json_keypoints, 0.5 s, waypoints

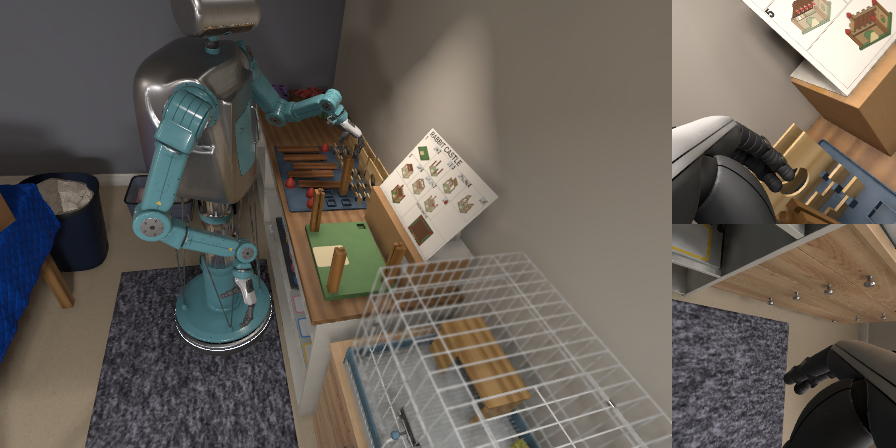R 156 -361 732, -53 -18 -83, 74 -57 -35, 96, tips 15 -12 123, 21 106 124, 4 106 125. L 486 246 1052, 0 -1 -100, -99 -13 1, 45, tips 15 -17 124, 21 -77 126, 4 -77 126. Base. Camera 373 -1065 1774, 7 76 -65, 99 4 15
{"right": {"points": [219.3, -339.2, 831.5, 112.6, -327.6, 752.5, 198.5, -394.0, 711.8], "thumb": [15.1, -12.0, 123.1], "index": [21.2, 105.6, 124.2], "middle": [4.1, 106.3, 125.3]}, "left": {"points": [486.3, 246.8, 1171.9, 453.6, 241.7, 1052.1, 518.0, 250.2, 1051.8], "thumb": [15.1, -16.7, 124.2], "index": [20.9, -76.5, 125.8], "middle": [3.8, -76.8, 125.6]}, "base": [0.0, 0.0, 0.000]}

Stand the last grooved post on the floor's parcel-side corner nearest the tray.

{"right": {"points": [219.4, -339.2, 831.4, 112.6, -327.6, 752.5, 198.5, -394.0, 711.7], "thumb": [15.0, -12.0, 123.1], "middle": [4.0, 106.3, 125.3]}, "left": {"points": [497.9, 276.1, 1162.0, 466.6, 266.1, 1042.2, 528.4, 285.2, 1041.9], "thumb": [15.1, -16.8, 124.3], "index": [20.9, -76.5, 125.9], "middle": [3.8, -76.6, 125.6]}, "base": [0.1, -0.1, 0.000]}
